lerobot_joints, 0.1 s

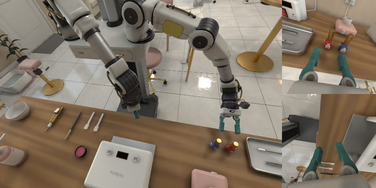R joints -47 59 9 79 -11 43 123, 355 210 907, 0 0 -100, 90 43 0, 34. L joints 77 97 -6 55 -85 -71 -149, 317 618 806, 94 0 -34, 0 -100 0, 46. Torso joints 747. Camera 616 365 1408, -56 -25 -79, -25 96 -12
{"right_j1.pos": -46.6, "right_j2.pos": 58.9, "right_j3.pos": 8.7, "right_j4.pos": 79.0, "right_j5.pos": -10.9, "right_j6.pos": 42.7, "right_j7.pos": 123.4, "right_grip.pos": 47, "left_j1.pos": 76.6, "left_j2.pos": 96.6, "left_j3.pos": -6.0, "left_j4.pos": 55.2, "left_j5.pos": -84.7, "left_j6.pos": -71.3, "left_j7.pos": -149.5, "left_grip.pos": 64, "t1.pos": 746.8}

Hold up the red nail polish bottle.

{"right_j1.pos": -46.6, "right_j2.pos": 58.9, "right_j3.pos": 8.7, "right_j4.pos": 79.0, "right_j5.pos": -10.9, "right_j6.pos": 42.7, "right_j7.pos": 123.4, "right_grip.pos": 47, "left_j1.pos": 74.4, "left_j2.pos": 99.8, "left_j3.pos": -5.1, "left_j4.pos": 49.9, "left_j5.pos": -83.7, "left_j6.pos": -69.0, "left_j7.pos": -147.2, "left_grip.pos": 64, "t1.pos": 746.8}
